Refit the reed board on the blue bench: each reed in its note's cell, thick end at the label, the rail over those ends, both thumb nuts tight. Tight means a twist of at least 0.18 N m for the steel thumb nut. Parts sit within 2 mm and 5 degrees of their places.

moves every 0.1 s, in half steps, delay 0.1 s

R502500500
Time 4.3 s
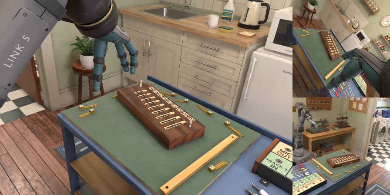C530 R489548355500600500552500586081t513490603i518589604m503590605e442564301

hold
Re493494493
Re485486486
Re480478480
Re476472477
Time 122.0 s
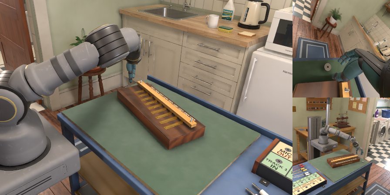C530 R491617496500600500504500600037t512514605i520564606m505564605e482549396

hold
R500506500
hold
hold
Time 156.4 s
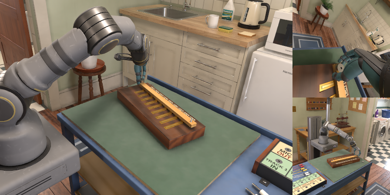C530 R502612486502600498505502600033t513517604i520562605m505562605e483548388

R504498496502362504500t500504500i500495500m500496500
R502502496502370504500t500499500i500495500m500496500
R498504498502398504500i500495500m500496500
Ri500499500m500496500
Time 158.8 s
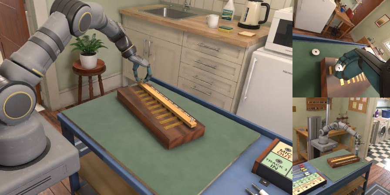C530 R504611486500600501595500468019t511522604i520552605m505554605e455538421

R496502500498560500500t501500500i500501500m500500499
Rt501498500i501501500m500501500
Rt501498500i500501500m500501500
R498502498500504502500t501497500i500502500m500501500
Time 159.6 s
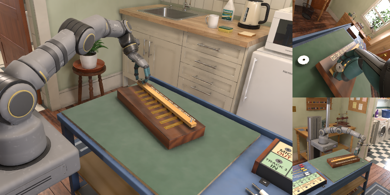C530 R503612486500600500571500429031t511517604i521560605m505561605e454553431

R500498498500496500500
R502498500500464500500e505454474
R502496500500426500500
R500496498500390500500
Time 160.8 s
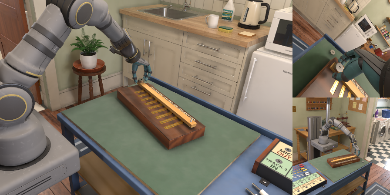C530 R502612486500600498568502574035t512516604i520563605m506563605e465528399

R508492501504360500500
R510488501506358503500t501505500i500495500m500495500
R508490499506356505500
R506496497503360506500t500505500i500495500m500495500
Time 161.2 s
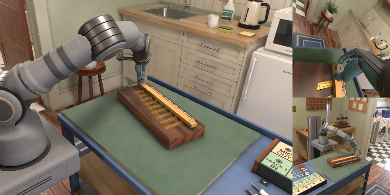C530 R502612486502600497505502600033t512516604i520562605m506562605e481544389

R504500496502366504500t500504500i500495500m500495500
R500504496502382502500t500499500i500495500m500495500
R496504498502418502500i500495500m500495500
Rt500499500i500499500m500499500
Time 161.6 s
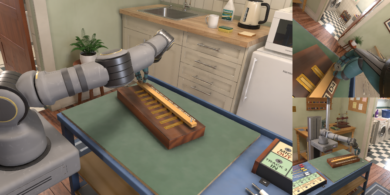C530 R503611486501600500430500572023t513521604i520556606m506555606e483565404

Rt500507499i500496499m500497499
R500500496498504500500t501514497i499494498m499495498
R502500498498540500500t502517495i499492497m499493496e522486444
R500500498498578500500t502515496m500492497
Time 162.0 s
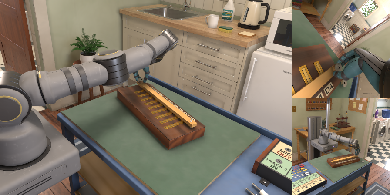C530 R503611486500600500423500564020t512522604i520555605m505554605e482566405

R500500498500610500500t502515496i499492498
R498500498502628500500e507410392
R498500498502638500500t502515496i498491498
R496504500502642500500m499492497
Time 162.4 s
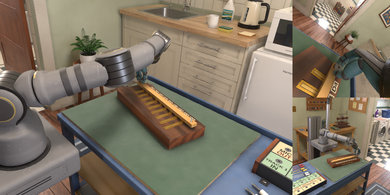C530 R503611486501600499472501596019t512523604i520554605m506553605e485553388

R496504498502640500500
R496504498502640500500t503516495e369356581
R498502498504640500500
R500500498504642500500t506516496
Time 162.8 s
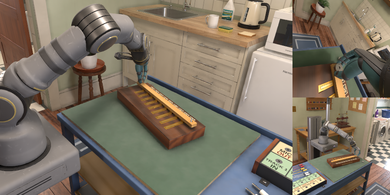C530 R503612486500600498539502592018t510523604i520554605m505553605e473534394

R502498498504642498500
R502498500502644496500
R500500500500644496500
R500500502500644496500
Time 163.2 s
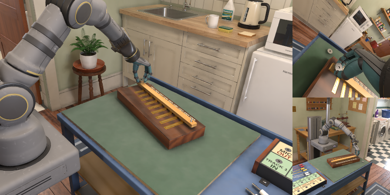C530 R503612486499600500596501527019t512523604i520554605m505553605e455529412

R500500502500642498500e494594592
R500500502500638498500
R500500500500618500500t503509498i500496499m500496499
R498502500500580500500t501501500i500499500m500499500
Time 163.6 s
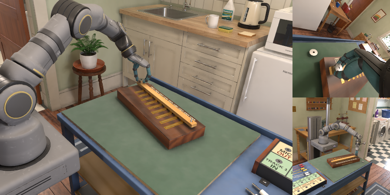C530 R503611486500600500587500451019t511522604i519554605m505553605e455545427

R498502500500544500500t501499500i500501500m500501500
Rt501498500i500502500m500501499
Rt501498500i500502500m500501499
R500500500t501497500i500503500m500502500
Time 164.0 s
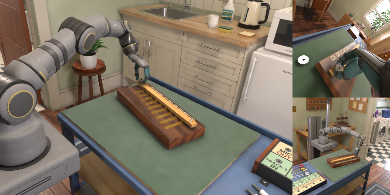C530 R503612486500600500571500429023t511520604i520556606m505555605e454553430

Rt501495500i500507500m500508500
Rt501496500m500509500
Rm500506500
R502496498t501500500i500501500m500501500
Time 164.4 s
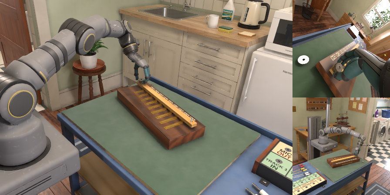C530 R503612486500600500571500429033t512517604i520562606m505562605e454553430

R504482502500492500500t501498500i500501500m501500500
R507466507500482500500
R514464520500458500500t500499500m500501500
R523472531500434500500
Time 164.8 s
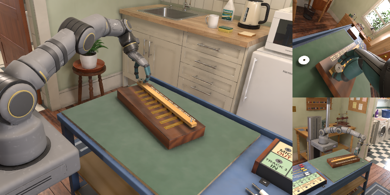C530 R503610487500600500573500432036t513515604i520563606m506564605e454552430

R530492541500412500500
R535510546500400500500
R537526548500394500500e528472465
R537538550500392500500e536486466
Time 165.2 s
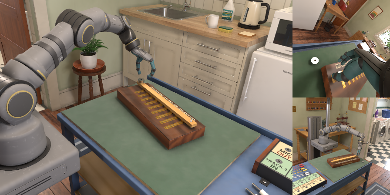C530 R508608494500600500597500475037t513515604i520564606m505564605e456544425

R535544548502396500500e542500468
R532550544502406500500e543514474
R524548535502426500500e538522482
R520542524502446498500e533526489
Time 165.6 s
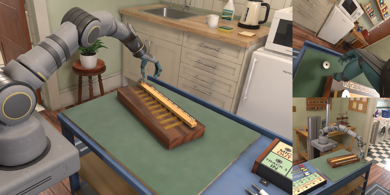C530 R513614501500600499597500526037t513515604i520564606m505564605e461544422

R511530513502468500500e521520494
hold
R502506502
hold
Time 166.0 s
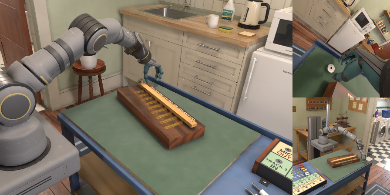C530 R515620504500600500587500549037t513515604i520564606m505564605e465548420

hold
hold
R498512504
R495524508
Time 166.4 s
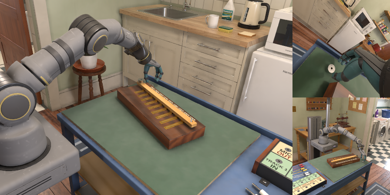C530 R515620504500600500587500549037t513515604i520564606m505564605e465548420

R495534510
R495536508
R498528502
R500522500
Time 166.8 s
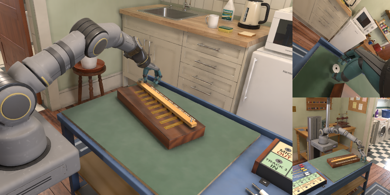C530 R515625506500600500587500549037t513515604i520564606m505564605e465551422

hold
hold
hold
Rt500503500i500496500m500497500
Rt500505500i500494500m500495500
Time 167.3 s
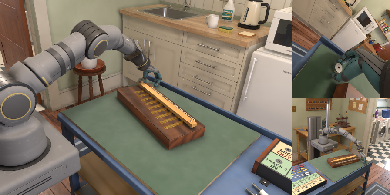C530 R515627506500600500587500549037t513515604i520563606m505564605e465552423

Rt500505500i500493500m500495500
Rt500505500i500493500m500495500
Rt500504500i500493500m500495500
Rt500504500i500493499m500495500
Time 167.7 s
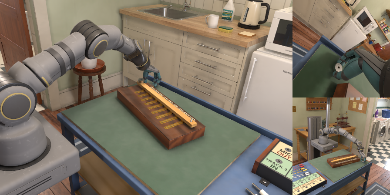C530 R515627506500600500587500549024t513520605i520556606m505558605e465552423

Rt500499500i500498499m500495500
Rm500495500
Rt500504499i499497499m500499499
Rt501510498i499495499m500499499
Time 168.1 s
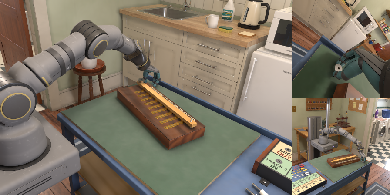C530 R515627506500600500587500549022t513519605i520553605m505554606e465552423

Rt501511498i499494499
Rm500498499
Rm500497499
Rt500509498
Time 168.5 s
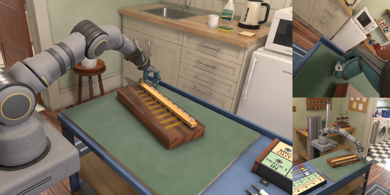C530 R515627506500600500587500549020t513521604i520553606m505555605e465552423

hold
hold
R500478498i499494498
R503454494500498500500t501510498m500496498
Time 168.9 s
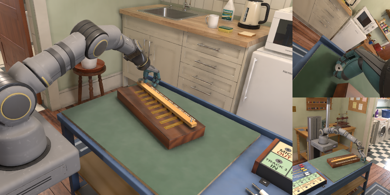C530 R515627506500600500587500549020t512521604i520552606m505555605e465552423

R509422475500488500500
R517404450500474500500
R529410413500454500500t502511498
R538428385500438500500t502511497i499494498m500496499
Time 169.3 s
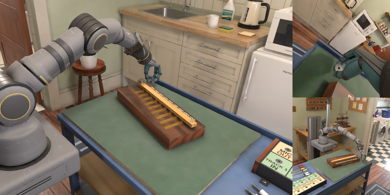C530 R516616501500600500583500556020t512521605i520552605m505554605e467542414

R545450364500428500500t502512497i499493498e561456342
R547464356500424500500e570492332
R548472354500422500500
R550476354500422500500
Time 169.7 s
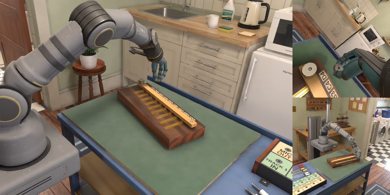C530 R522608483500600499560500580019t513522604i521552606m505555605e474536395

R550480354502420500500
R552482353502420502500
R552486353502420502500
R550490352502420502500
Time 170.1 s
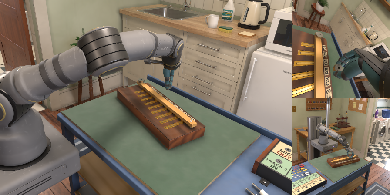C530 R530605460501600499520501598019t513522604i521552606m505555605e483545371

R550494352502420502500
R548498352500420502500
R545502362500424502500
R539508375500432502500
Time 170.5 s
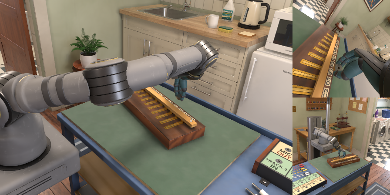C530 R538603436501600500476500597019t513522604i521552606m505555605e486556363

R530516405500448502500
R519524434500464502500
R510522463498480502500
R504514484498490500500
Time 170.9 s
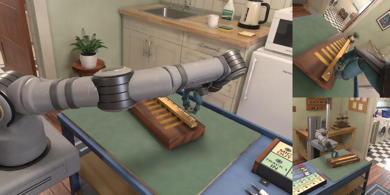C530 R544606418500600501445499583019t513522604i521552606m505555605e489563370

hold
hold
hold
R500500500
hold
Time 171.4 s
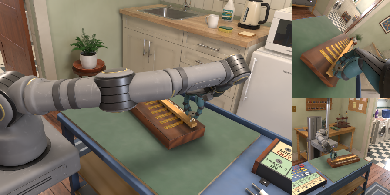C530 R544607417500600500443500582019t513522604i521552606m505555605e489564370

hold
hold
R498500502
hold
hold
R500500500
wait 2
R500502500
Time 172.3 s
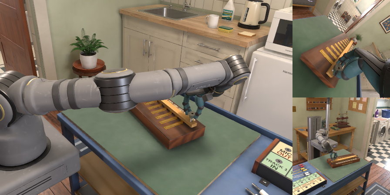C530 R544607417500600500443500582019t513522604i521552606m505555605e489564370

R500506498500500502500
R500508498
R500510498
R500510500
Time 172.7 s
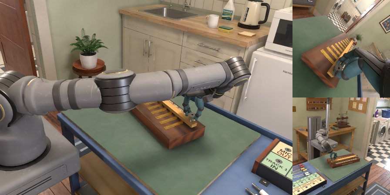C530 R544609417499600500443500582019t513522604i521552606m505555605e489564371

R500512500
R500512500
R500510500
hold
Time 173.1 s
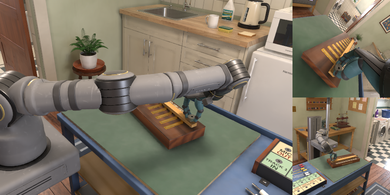C530 R544611417499600500443500582019t513522604i521552606m505555605e489565370

hold
R502504500500542500500t501513497i498491497m500495498e487492432
R502504502498584500500t502516496i498489497m500493498
R502502500500624498500
